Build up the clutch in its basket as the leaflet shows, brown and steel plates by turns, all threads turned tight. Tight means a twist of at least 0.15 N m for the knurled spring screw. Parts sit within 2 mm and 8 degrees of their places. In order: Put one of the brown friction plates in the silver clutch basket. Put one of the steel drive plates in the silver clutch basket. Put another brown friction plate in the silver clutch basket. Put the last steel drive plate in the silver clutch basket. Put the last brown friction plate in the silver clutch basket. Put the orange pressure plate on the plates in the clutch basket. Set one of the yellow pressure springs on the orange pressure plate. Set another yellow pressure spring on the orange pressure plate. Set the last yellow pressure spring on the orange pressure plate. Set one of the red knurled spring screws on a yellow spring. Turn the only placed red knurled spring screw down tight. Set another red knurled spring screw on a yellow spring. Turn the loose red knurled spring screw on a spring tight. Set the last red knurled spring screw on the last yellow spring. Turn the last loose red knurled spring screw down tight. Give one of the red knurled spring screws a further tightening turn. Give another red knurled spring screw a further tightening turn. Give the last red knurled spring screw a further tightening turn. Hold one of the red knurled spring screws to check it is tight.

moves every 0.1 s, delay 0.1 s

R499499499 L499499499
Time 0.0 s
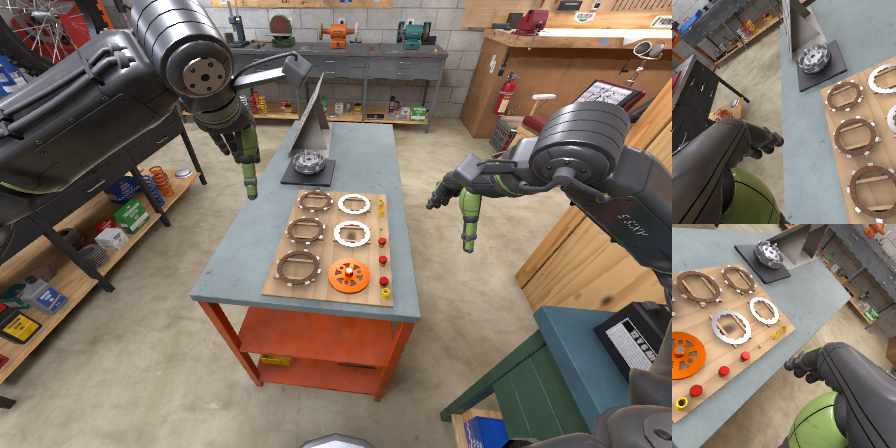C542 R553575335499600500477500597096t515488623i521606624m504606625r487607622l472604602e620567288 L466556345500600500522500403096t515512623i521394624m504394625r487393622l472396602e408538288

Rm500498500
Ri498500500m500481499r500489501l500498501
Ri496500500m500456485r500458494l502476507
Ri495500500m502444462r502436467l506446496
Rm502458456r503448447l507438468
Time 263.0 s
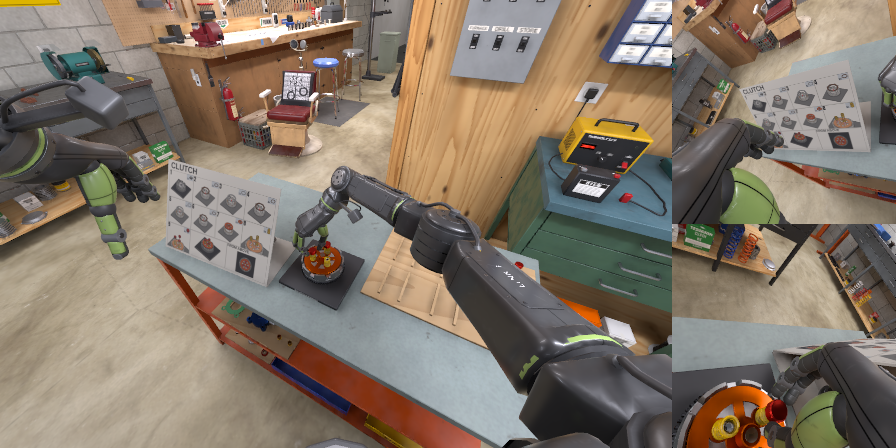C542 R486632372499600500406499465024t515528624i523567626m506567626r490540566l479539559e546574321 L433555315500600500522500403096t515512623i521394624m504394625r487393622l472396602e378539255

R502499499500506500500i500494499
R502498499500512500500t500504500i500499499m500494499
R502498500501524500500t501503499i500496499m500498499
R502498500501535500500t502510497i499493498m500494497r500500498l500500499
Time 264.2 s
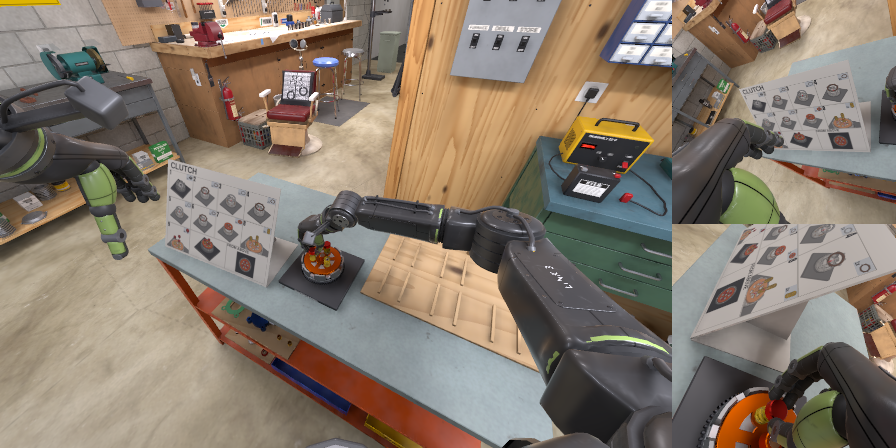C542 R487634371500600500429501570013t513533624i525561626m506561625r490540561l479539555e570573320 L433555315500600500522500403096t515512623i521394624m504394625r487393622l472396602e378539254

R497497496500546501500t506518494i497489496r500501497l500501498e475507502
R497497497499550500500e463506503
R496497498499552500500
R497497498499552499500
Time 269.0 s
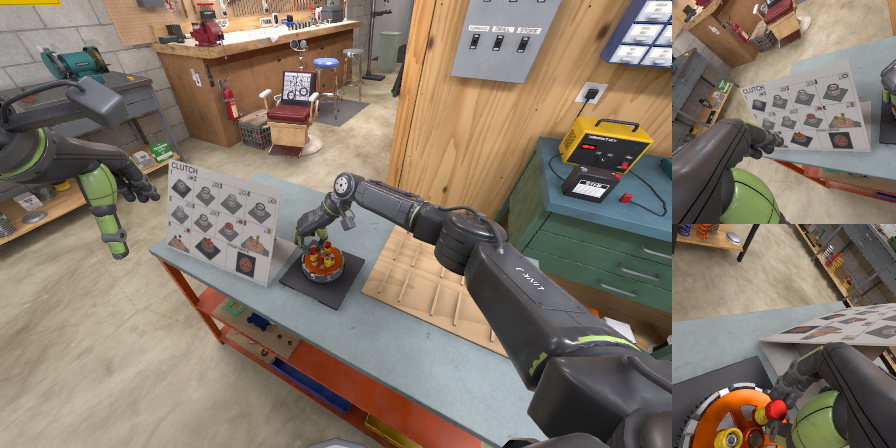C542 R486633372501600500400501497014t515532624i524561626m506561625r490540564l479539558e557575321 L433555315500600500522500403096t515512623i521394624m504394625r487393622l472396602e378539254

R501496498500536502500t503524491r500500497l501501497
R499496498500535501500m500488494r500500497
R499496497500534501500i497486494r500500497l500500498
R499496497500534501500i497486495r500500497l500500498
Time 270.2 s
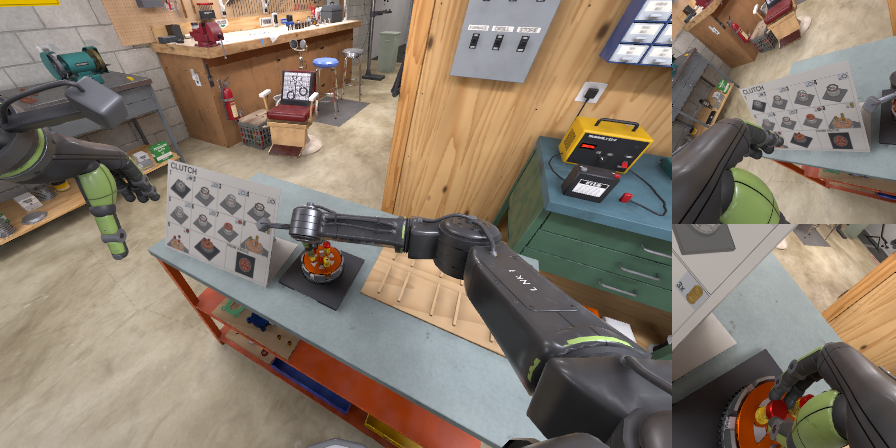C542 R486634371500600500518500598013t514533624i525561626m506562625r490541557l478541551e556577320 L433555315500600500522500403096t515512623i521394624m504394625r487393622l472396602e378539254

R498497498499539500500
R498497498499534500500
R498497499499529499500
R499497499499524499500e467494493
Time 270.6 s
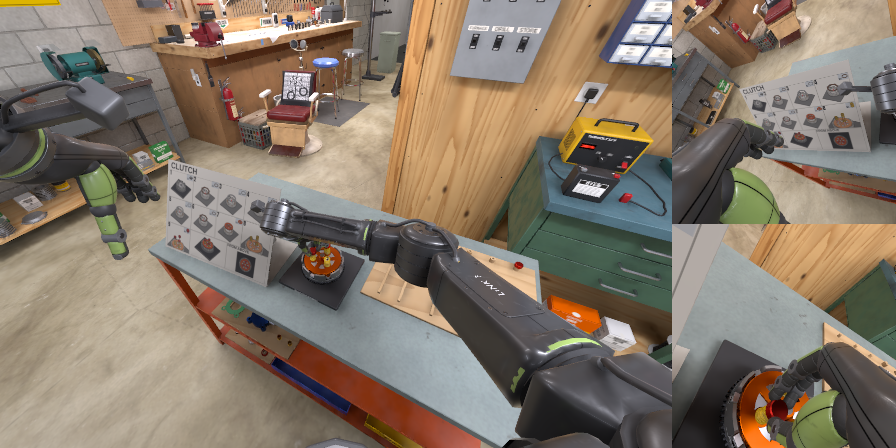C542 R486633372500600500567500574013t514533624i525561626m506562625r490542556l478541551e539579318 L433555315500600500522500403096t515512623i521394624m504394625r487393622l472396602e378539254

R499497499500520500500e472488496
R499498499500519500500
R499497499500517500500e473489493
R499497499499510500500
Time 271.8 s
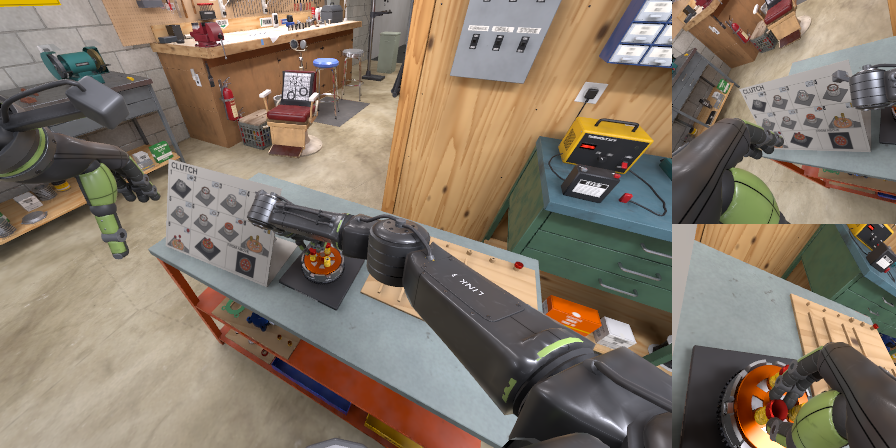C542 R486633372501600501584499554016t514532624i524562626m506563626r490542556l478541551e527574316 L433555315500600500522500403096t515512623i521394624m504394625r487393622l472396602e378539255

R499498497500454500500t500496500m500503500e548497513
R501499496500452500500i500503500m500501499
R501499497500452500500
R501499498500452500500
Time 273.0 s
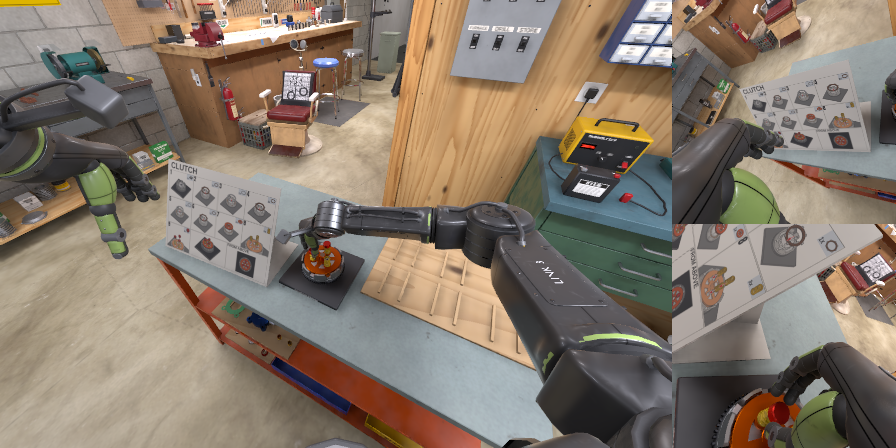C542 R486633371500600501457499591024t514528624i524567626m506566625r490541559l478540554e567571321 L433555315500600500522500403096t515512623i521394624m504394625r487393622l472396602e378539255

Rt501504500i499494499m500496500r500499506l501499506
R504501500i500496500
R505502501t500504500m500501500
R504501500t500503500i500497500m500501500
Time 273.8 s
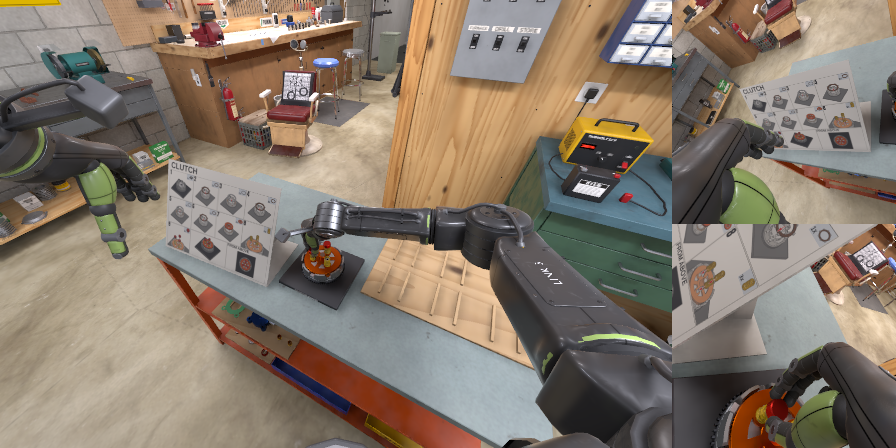C542 R487634371500600500467500595015t515533624i524562625m506564625r490540565l479539558e566571321 L433555315500600500522500403096t515512623i521394624m504394625r487393622l472396602e378539255

R501499500500535500500t502519493i498489496m499489496r500500497l501501498
R501500500499537500500r500500497l501501498
R502500500499537500500i498490497l500500498e465504499
R502500500500533500500m500491496r500500497l500500498
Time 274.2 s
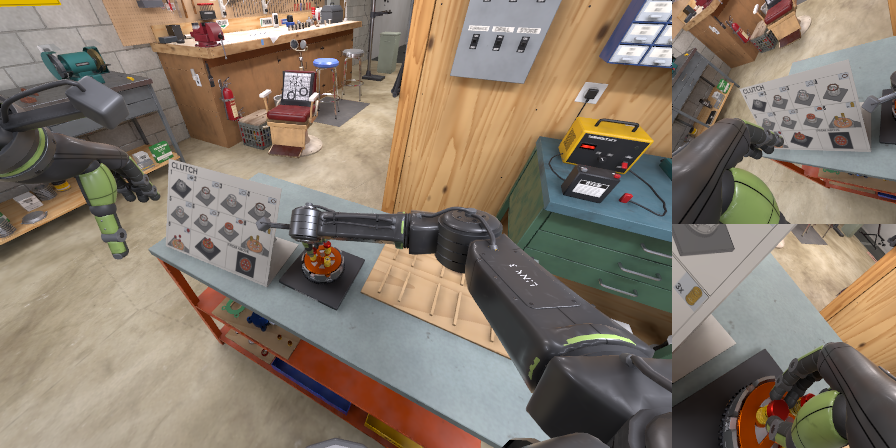C542 R487634372500600500517500598014t515533624i524561625m505563625r490540561l479540555e556574322 L433555315500600500522500403096t515512623i521394624m504394625r487393622l472396602e378539255

R503500500500529499500t502521492m500490496l500500498
R503500499499524499500t502519493m500491497r500501497l500501498
R503500499499521500500t502522491i498489496m500490496l500501498
R503500500500519500500t503525489i498488495m500488495l500501498
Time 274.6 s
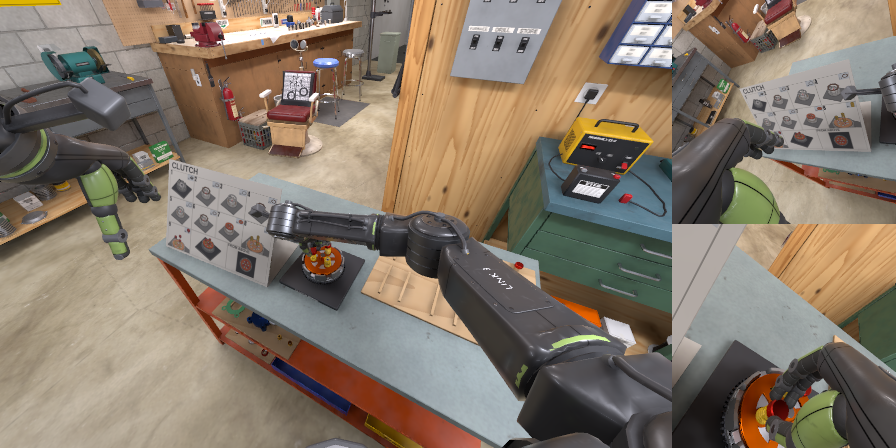C542 R487634372500600500555500583014t515533624i524561625m506563625r490540558l479541553e544575320 L433556315500600500522500403096t515512623i521394624m504394625r487393622l472396602e378539255

R503500500500519500500t503528488i497486495m500487494r500501499
R504500500499519500500i497487495
R504500500499517500500r500501499
R504500499500510499500t504528487r499501499
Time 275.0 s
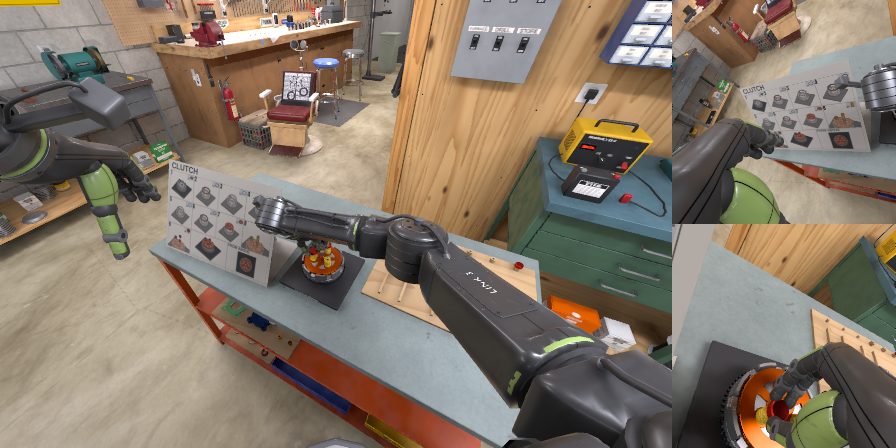C542 R487634372500600500576500565013t515533624i524560625m506562625r490541557l478541551e535576318 L433556315500600500522500403096t515512623i521394624m504394625r487393622l472396602e379539255

hold
R504500499500500500500
hold
R504500499500498500500t503520492i498491496m500491496r500501500
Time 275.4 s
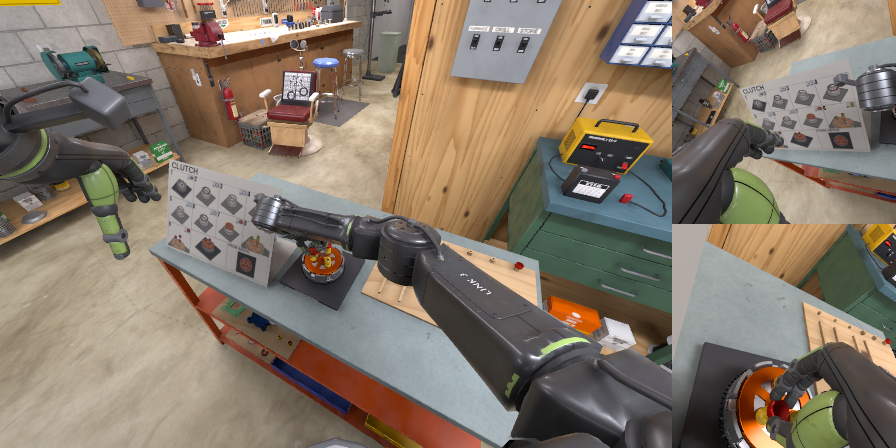C542 R487634372500600500580500560013t515533623i524560625m506562625r490542556l478541551e532576317 L433556315500600500522500403096t515512623i521394624m504394625r487393622l472396602e379539255

R504500499500493500500t501506498i499497499m500497499r500501500e506497504
R504499499500484500500t500499500i500501500m500501500r500499500
R503499499500467500500t499497500i500503500m500504500r500499500
R502499499500451500500i500503500
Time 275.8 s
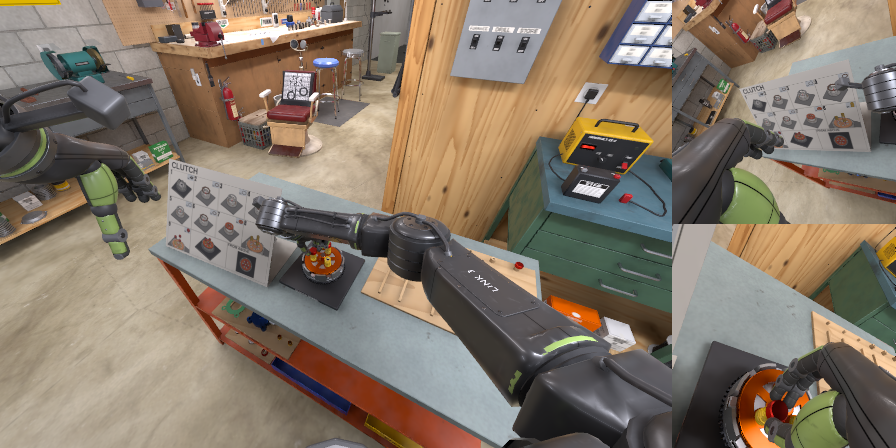C542 R487633372501600501569499573017t516531624i524562625m506563625r490542556l478541551e536575319 L433555315500600500522500403096t515512623i521394624m504394625r487393622l472396602e379539255

R502499498500444501500m500502500e556495507
R501498498500442501500
R500498498501441500500m500499500e547489501
R500497498501447500500
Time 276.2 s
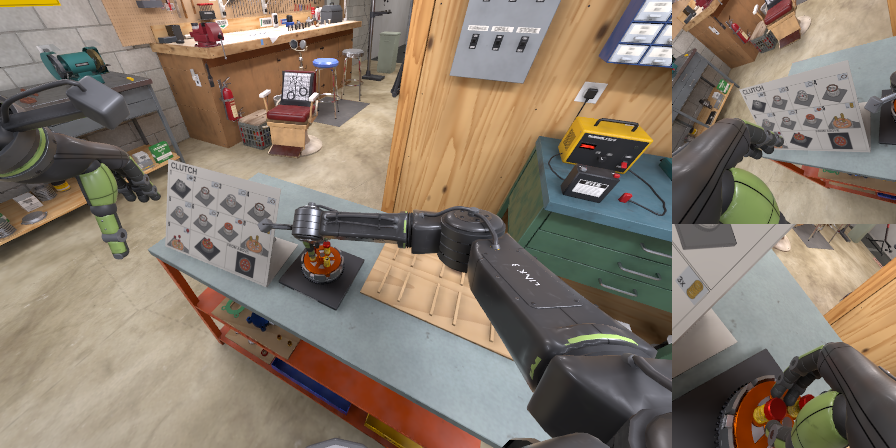C542 R487634372501600500496501600021t515529623i524564625m506566625r490541556l478541551e557573322 L433555315500600500522500403096t515512623i521394624m504394625r487393622l472396602e378539255

R500497498501467501500i500499500
hold
R500498499
hold
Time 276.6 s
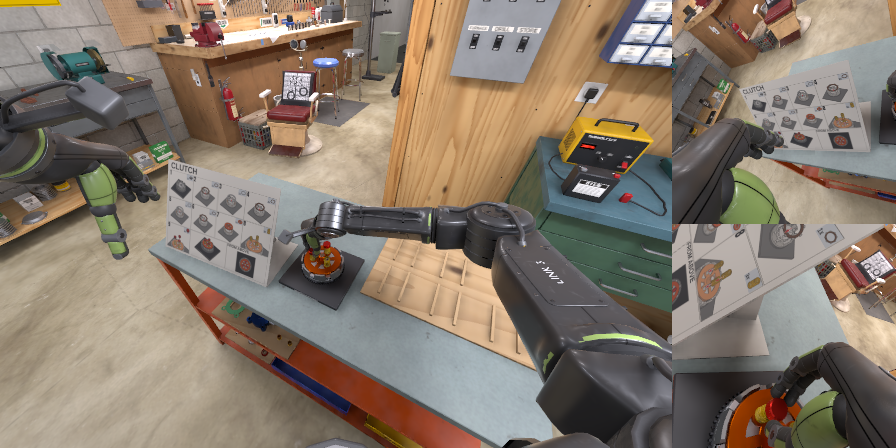C542 R487634372500600500458500591021t515529623i524564625m506565625r490541556l478541551e567571321 L433555315500600500522500403096t515512623i521394624m504394625r487393622l472396602e378539254

R501498499t500502501i500496501m500497501r500499510l501498508
Ri500497501
R501498498t500503501i499501501m500496501
Rt500504500i499502499
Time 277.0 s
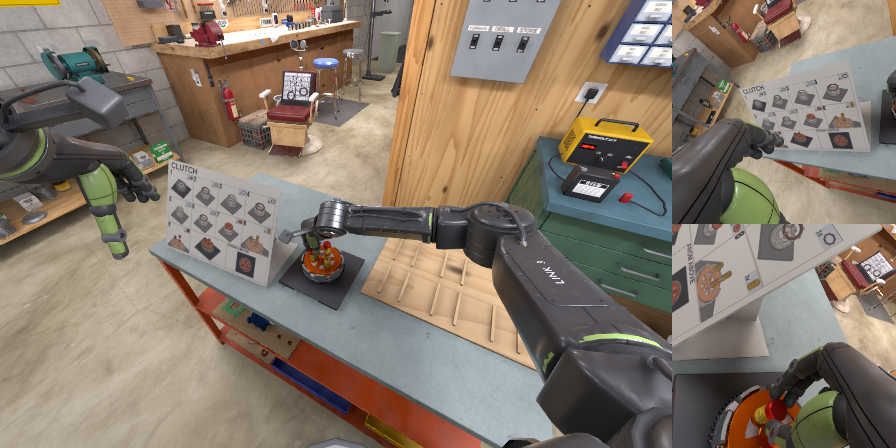C542 R487634372500600500458500591018t515530624i524563626m506563626r490540565l479539558e567571321 L433555315500600500522500403096t515512623i521394624m504394625r487393622l472396602e378539255

Rt500505500m500500499
Rt501506499i500494499m500495498
Rt502518494i499487497m500489495r500500497l500500498
Rt503528488i498482495m499483493
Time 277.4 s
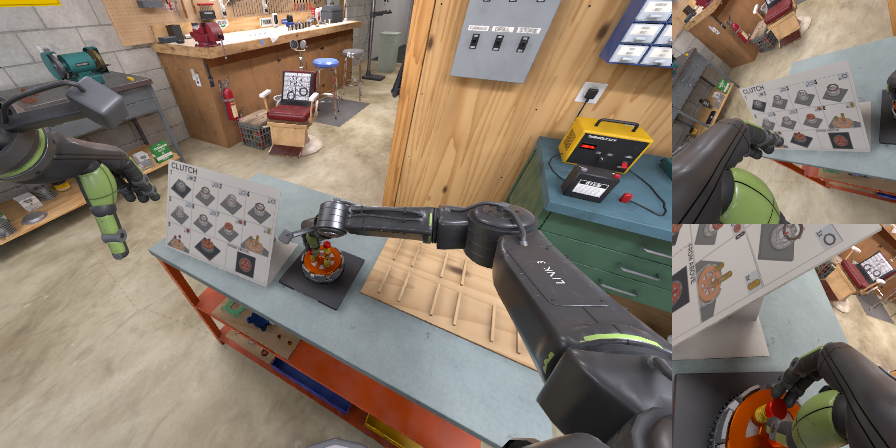C542 R487634371500600500458500591016t515533625i524564626m506563626r490540566l479539559e567571321 L433555315500600500522500403096t515512623i521394624m504394625r487393622l472396602e378539255

Rt504531486i497482494m499482492r500500497l501500497
Rt503522491i497487496m499487494r500500497
R501499499500502500500t503521492i497488496m500488495l501501498
R501499499500510500500r500500497l500500498
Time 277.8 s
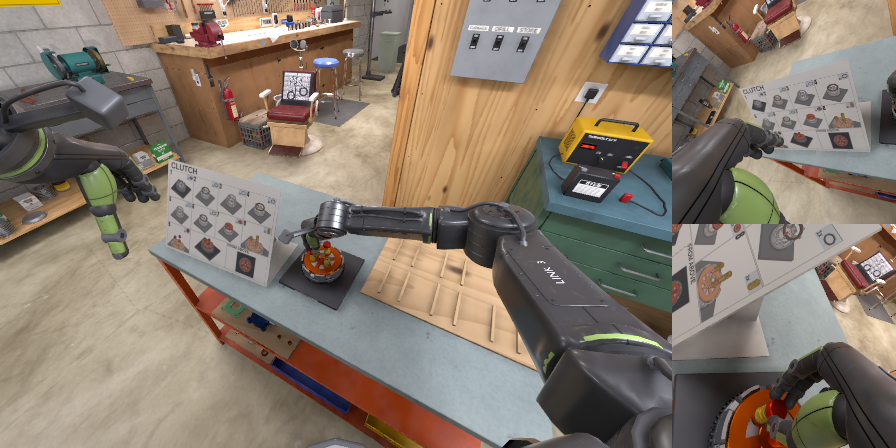C542 R487634371500600500458500591013t515534624i524562626m505562625r490540562l479539556e567571321 L433555315500600500522500403096t515512623i521394624m504394625r487393622l472396602e378539254

R501499499500520500500t503524490i498486495m500487494r500500497l500500498
R500499499500529500500t504527488i497485494m500485493l500500498
R500499499499535500500t505530486i497483494m499484492r500501497l500501498e473504501
R501499499499538500500i497484494l500501498
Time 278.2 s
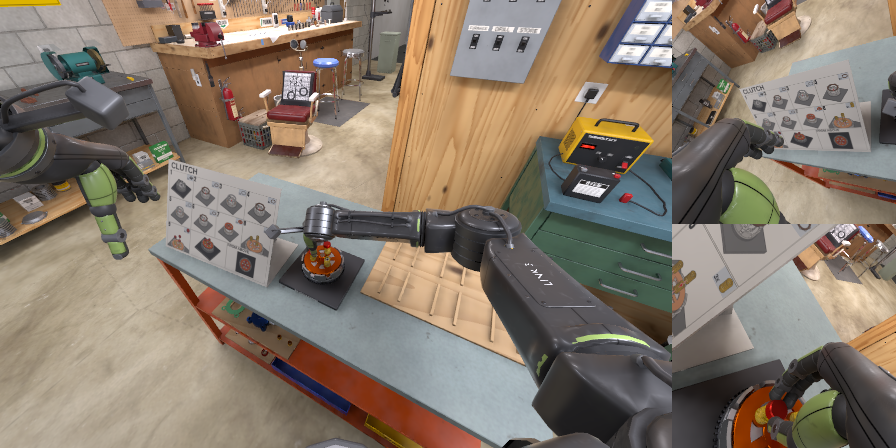C542 R487634372500600500490500599013t513534624i524561625m507562626r490540559l479540553e563573321 L433555315500600500522500403096t515512623i521394624m504394625r487393622l472396602e378539255

R501499499500537500500r500501498
R501499499500534500500r500501498l500501499
R502499500499529500500e468501498
R503499500499524500500t510529487r500501499l500501499
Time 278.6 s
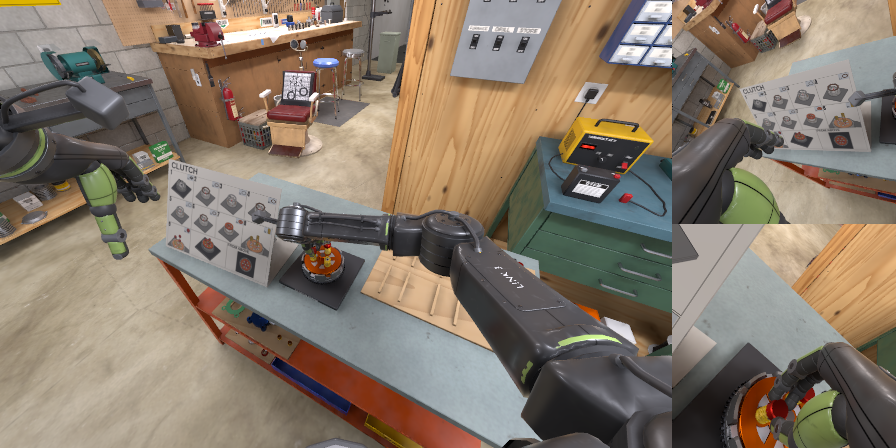C542 R487634372500600501540500591011t511535623i525560625m504561625r490542557l478541552e549575321 L433555315500600500522500403096t515512623i521394624m504394625r487393622l472396602e378539255

R503499500500521499500
R503499500500520499500
R503499500499519500500
R503499500499519500500t511530487i496484494r499501500
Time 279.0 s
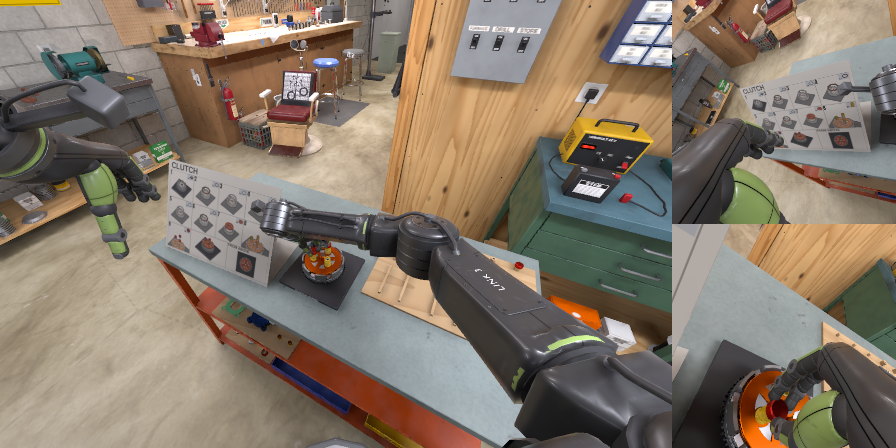C542 R487633372500600500566499575011t511534624i525560625m504561625r490542556l478542551e540575320 L433555315500600500522500403096t515512623i521394624m504394625r487393622l472396602e378539255

R504499500500517500500
R504499500500510500500t512530486i496484493m501485493
hold
R503499500500501500500
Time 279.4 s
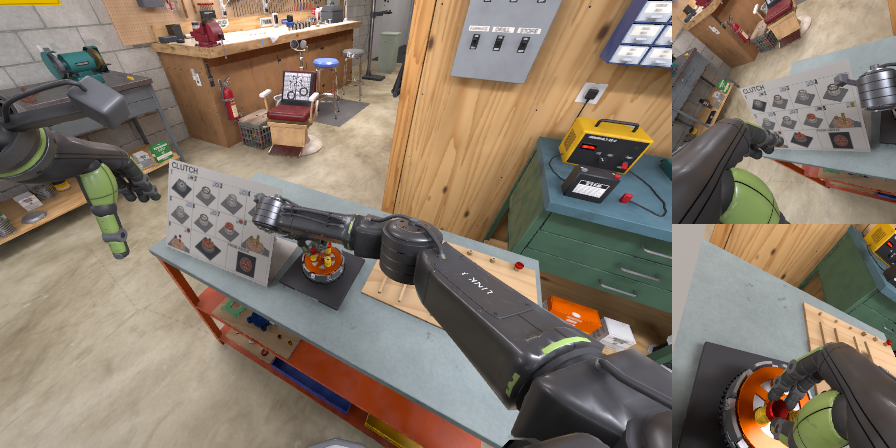C542 R487633372500600500579500561011t511534624i526559625m505561625r490543556l478542551e533575318 L433555315500600500522500403096t515512623i521394624m504394625r487393622l472396602e379539255

Rt513530486i495484493
hold
R503499500500499500500t510522492i496488496m500489496
R503499500500494500500t503507498i499497499m500497499
R503499500500486500500t500499500i500501500m500501500
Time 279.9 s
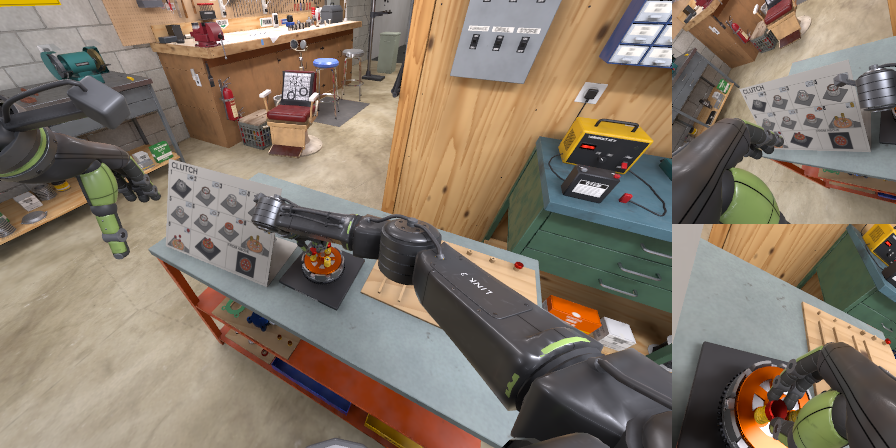C542 R487633372500600500579499561011t511534624i526559625m506561625r489543556l478542551e532575318 L433555315500600500522500403096t515512623i521394624m504394625r487393622l472396602e378539255

R502499500500474501500t500497500i500503500m500503500e528497508
R502499499500465501500t500495500i500505500m500506500
R502499499501461500500t502495500i500506500m500506500r500498504l500499501
R501499498501460500500t503496500i498504500m500503500r500499504l501498505
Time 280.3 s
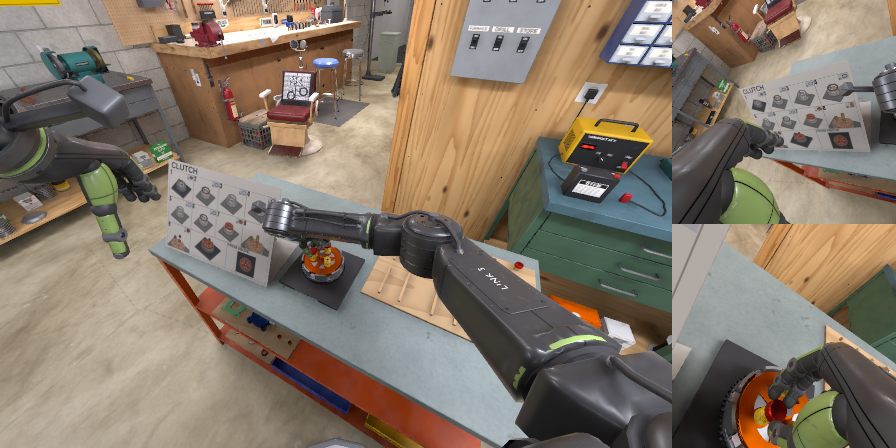C542 R487633372500600500555500584019t511530624i526562625m506564625r489543556l478542551e543575320 L433555315500600500522500403096t515512623i521394624m504394625r487393622l472396602e378539255

R500498498500460501500t503499500r500498507l500498504e537494503
R500498498500464501500i498500500m500499500l501498506
R501498499501479500500r500499505
R501499499500493500500r500500502l501500504
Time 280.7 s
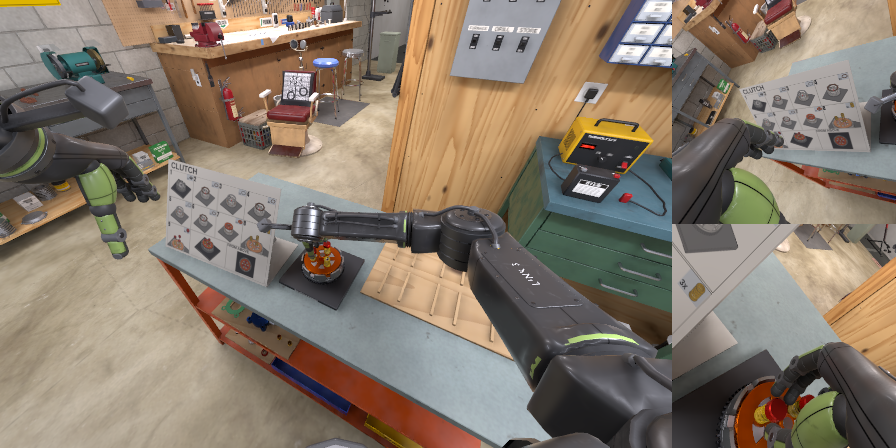C542 R487634372500600500501500600025t514527624i524566625m506567625r490541563l478539556e558573322 L433555315500600500522500403096t515512623i521394624m504394625r487393622l472396602e378539255

Rr500500502
R501499499500500501500
hold
hold
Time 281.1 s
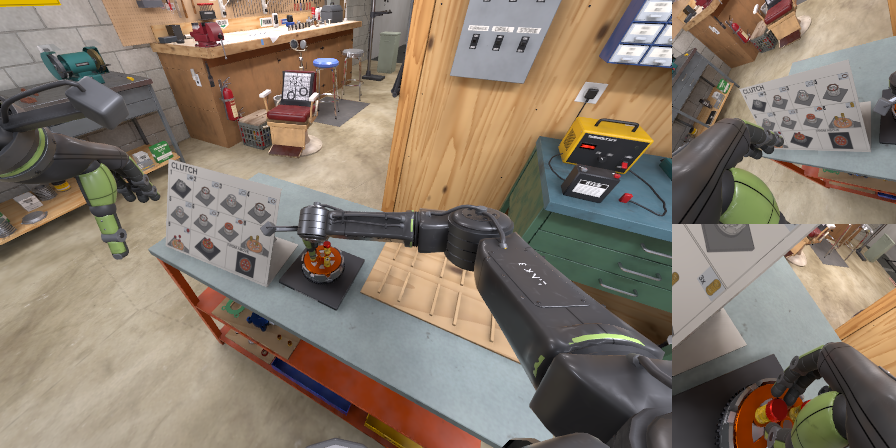C542 R487634371500600500494500600024t515527624i524566625m506566625r490540566l479539559e560573322 L433555315500600500522500403096t515512623i521394624m504394625r487393622l472396602e378539255

hold
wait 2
R501499500
hold
hold
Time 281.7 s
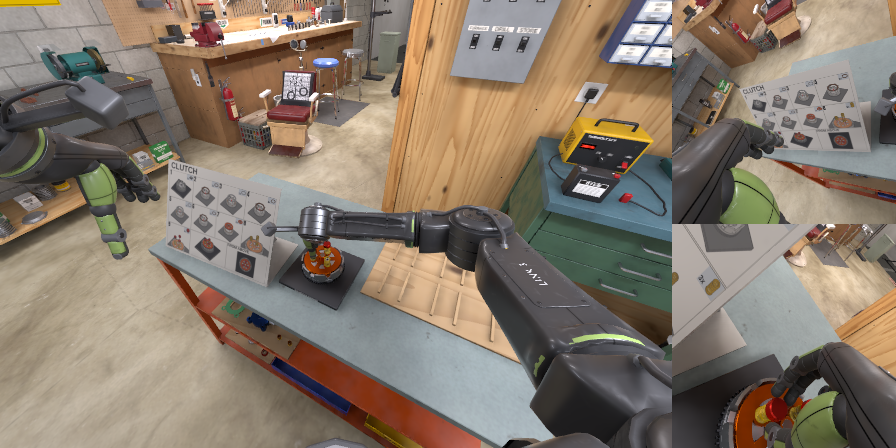C542 R487634372500600500494500600024t515527624i524566625m506566625r490540566l479539560e560573322 L433555315500600500522500403096t515512623i521394624m504394625r487393622l472396602e378539255

Rm500499500
Rt500504500i500496500m500495500
R500499498
Ri500496500m500495500
Rt500503500i499500500m500500499
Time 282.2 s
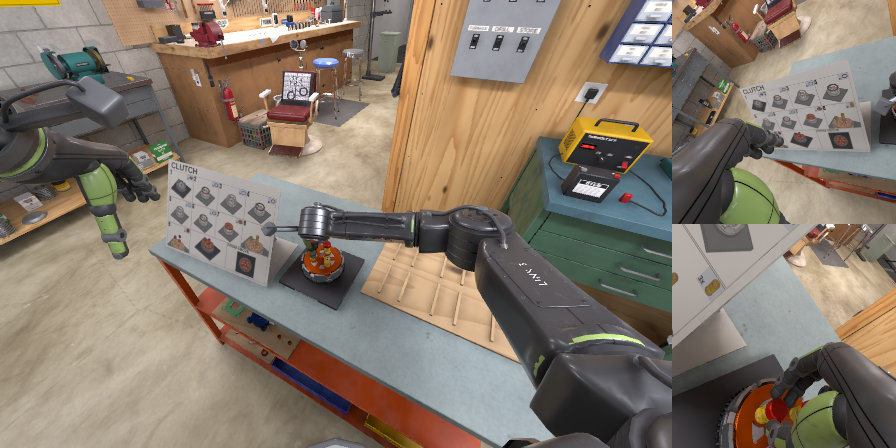C542 R487634372500600500494500600018t515531624i524563625m506563626r490540566l479539560e560573322 L433555315500600500522500403096t515512623i521394624m504394625r487393622l472396602e378539255

Rt500503500m500500499
Rt500503500
R501499499t501505499i500495499m500494499
Rt502517494i499488497m500488496r500500497l500500498
Rt503527488i498483494m500483493
Rt503529487i497484494l501500497
Rt503529487i497484494m499483492r500500497
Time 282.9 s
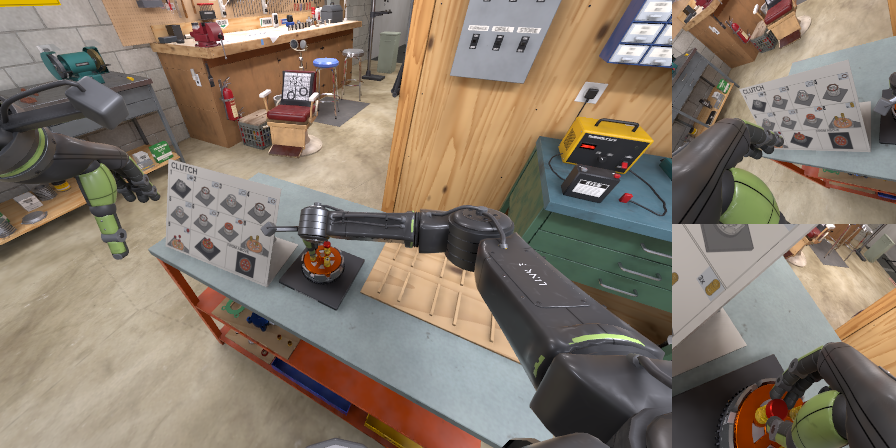C542 R487634371500600500494500600013t515533624i524562625m507562625r490540563l478539558e560573322 L433555315500600500522500403096t515512623i521394624m504394625r487393622l472396602e378539254

Rl501501498
R501499499500505500500r500500497l500500498
R501499499500512500500r500500497l500500498
R501499499500517500500t503525489i498486495m499485493l500500498
R501499499499519500500t504524490r500501497l500501498e482501500
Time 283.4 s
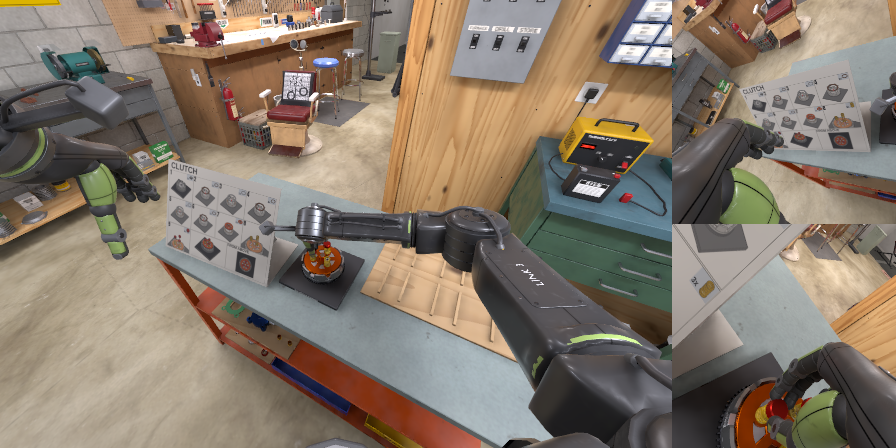C542 R487634371500600500503500600013t514534624i524561625m506562625r490540560l479540555e558573322 L433555315500600500522500403096t515512623i521394624m504394625r487393622l472396602e378539255

R502499499499519500500t506527488i497486495m500484492l500501498
R502499499500519500500t507529487i496486495m500483492r500501498l500501498
R502499499500519500500t508529487r500501498l500501498
R502499499500519500500
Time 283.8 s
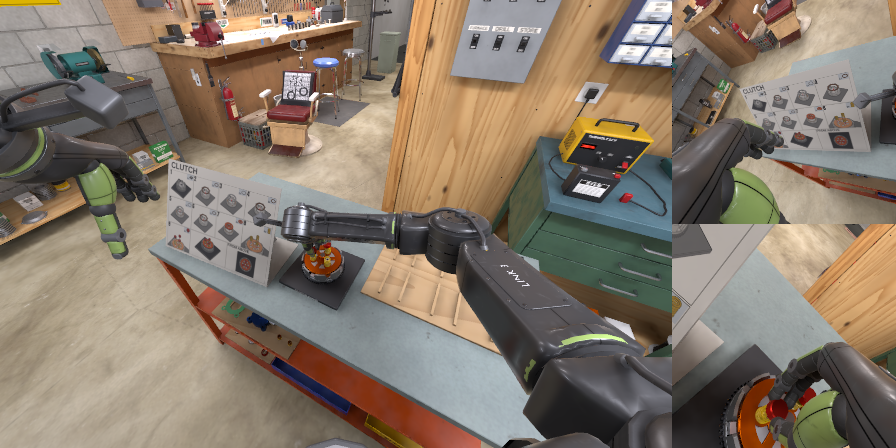C542 R487634371500600500530500595012t511534623i525560625m506562625r490541557l478541552e551574321 L433555315500600500522500403096t515512623i521394624m504394625r487393622l472396602e378539255

R503499499499519499500t511528488r500501499
R503499499499520500500
R503499499499520500500t513529487i497486494r500502500e478499496
R504499499500519500500
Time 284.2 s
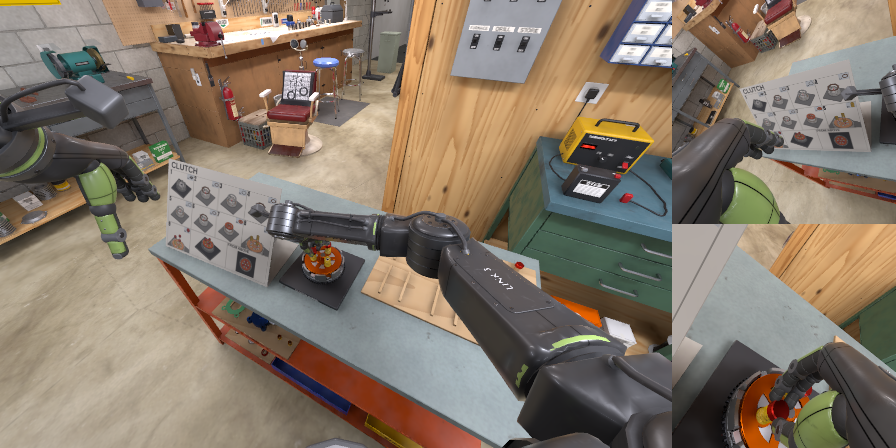C542 R486634372500600500555500584012t509534623i524560625m505562625r490542556l478542551e543576320 L433555315500600500522500403096t515512623i521394624m504394625r487393622l472396602e378539254

R504499499500519499500
R504499500499520499500
R504499499499515500500
R504499499500508500500t515529487
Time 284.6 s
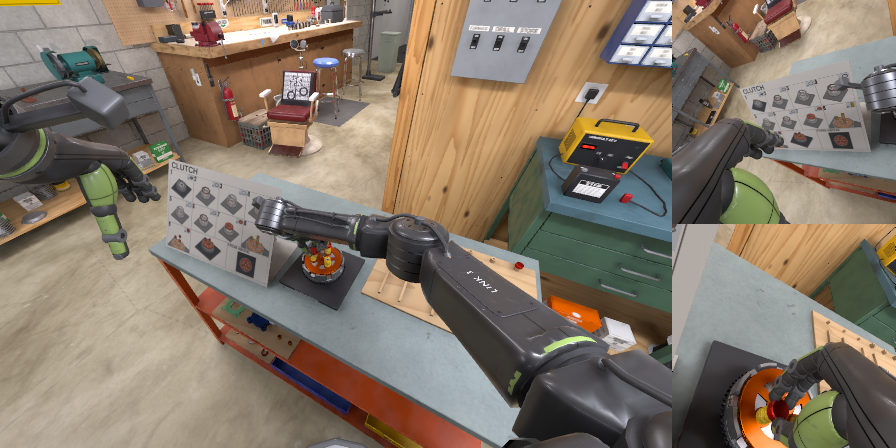C542 R486634372500600500575500566011t509534623i525559625m505562625r490544556l478542551e534575318 L433555315500600500522500403096t515512623i521394624m504394625r487393622l472396602e378539255

hold
hold
Rt515528488
Rt507514496i498493498m500492497
